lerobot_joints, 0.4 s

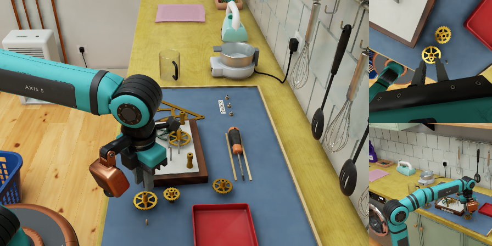R joints 15 -5 101 0 84 118, 585 -144 90, 0 0 -100, 73 -69 0, 23. Camera 654 -714 694, 3 79 -61, 100 -4 1
{"j1.pos": 15.3, "j2.pos": -5.2, "j3.pos": 101.0, "j4.pos": -0.1, "j5.pos": 84.2, "j6.pos": 118.0, "grip.pos": 21}

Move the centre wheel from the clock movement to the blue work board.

{"j1.pos": 7.5, "j2.pos": -3.6, "j3.pos": 95.6, "j4.pos": 0.3, "j5.pos": 87.8, "j6.pos": 90.7, "grip.pos": 21}
